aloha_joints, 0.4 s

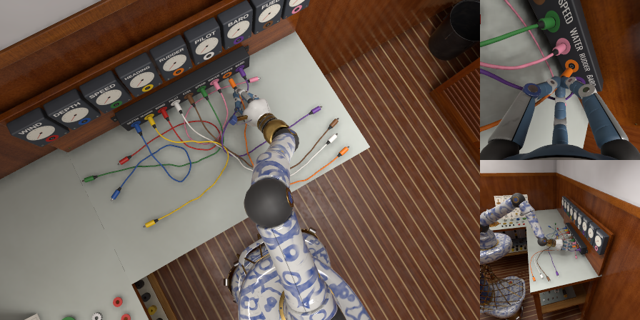R joints 1 55 -28 104 -38 -54 96, 703 -146 917, 89 10 -45, 32 -83 45, 0, tips 0 -6 149, 4 4 148, -7 5 148. Torso joints 562. Base. Camera 342 50 2018, 16 -9 -98, -50 -87 0
[0.009, 0.961, -0.483, 1.821, -0.663, -0.944, 1.675, 0.00, 0.000, -0.006, 0.149, 0.004, 0.004, 0.148, -0.007, 0.005, 0.148, 0.562, 0.000, 0.000, 0.000]

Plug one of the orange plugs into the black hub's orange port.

[0.017, 0.973, -0.481, 1.803, -0.676, -0.953, 1.675, 0.00, 0.000, 0.004, 0.144, -0.005, -0.003, 0.142, 0.004, -0.002, 0.142, 0.562, 0.000, 0.000, 0.000]
